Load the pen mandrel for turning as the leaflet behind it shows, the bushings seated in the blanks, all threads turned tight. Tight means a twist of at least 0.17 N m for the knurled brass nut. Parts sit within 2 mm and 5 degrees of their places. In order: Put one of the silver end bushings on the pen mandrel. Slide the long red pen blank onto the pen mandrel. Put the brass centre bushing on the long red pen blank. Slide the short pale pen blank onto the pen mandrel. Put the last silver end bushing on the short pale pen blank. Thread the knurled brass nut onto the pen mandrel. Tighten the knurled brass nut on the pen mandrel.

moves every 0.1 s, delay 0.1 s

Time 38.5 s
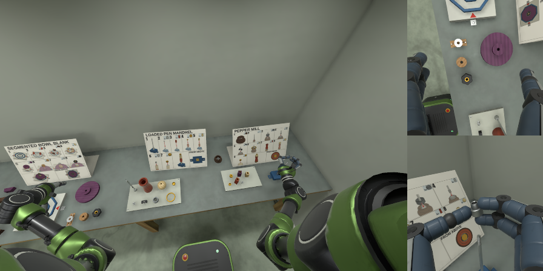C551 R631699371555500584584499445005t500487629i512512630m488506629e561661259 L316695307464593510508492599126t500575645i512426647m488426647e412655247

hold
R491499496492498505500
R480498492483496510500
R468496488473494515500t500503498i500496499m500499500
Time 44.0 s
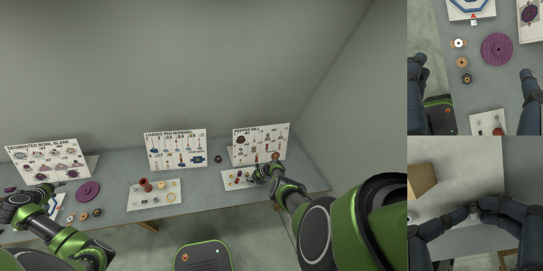C551 R589759355503600501600497503011t500483628i512512631m488512631e576645298 L316695307464593510508492599126t500575645i512426647m488426647e412655247

Ri500495500m500501500
Rt500501500i500499499m500498499
Rt500503499i500499498m500496498
hold
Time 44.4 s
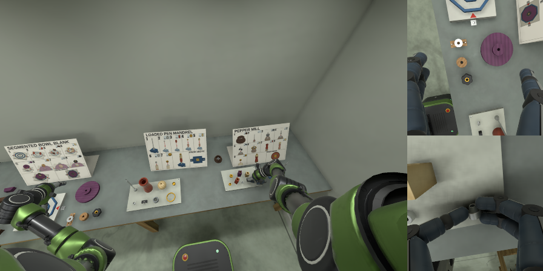C551 R589759355503600501600497503010t500483628i512509631m488512631e576645298 L316695307464593510508492599126t500575645i512426647m488426647e412655247

Rm500497499
R501501498m500498499
Ri500498499
hold
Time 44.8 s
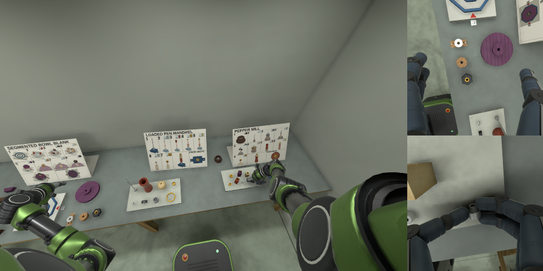C551 R589759355503600501600497503009t500484628i512510630m488511631e576644298 L316695307464593510508492599126t500575645i512426647m488426647e413655247

hold
R501498498
R501495498
R501492498
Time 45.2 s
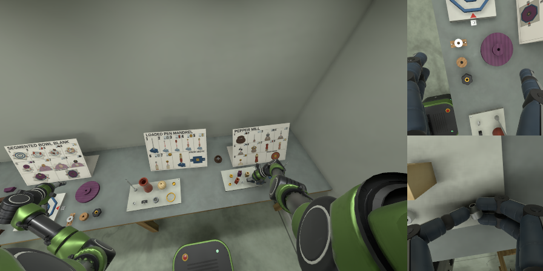C551 R589759355503600501600497503008t500485628i512510630m488510630e576645297 L316695307464593510508492599126t500575645i512426647m488426647e412655247

R500489499t500501501i500499500
R500485499
R500481498t500501500
R500480498t500502499i500498499
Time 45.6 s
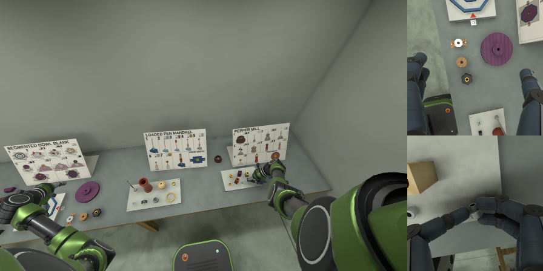C551 R589755355503600501600497503008t500485629i512510631m488510630e573649291 L316695307464593510508492599126t500575645i512426647m488426647e412655247

R500480499
R500486499
hold
hold
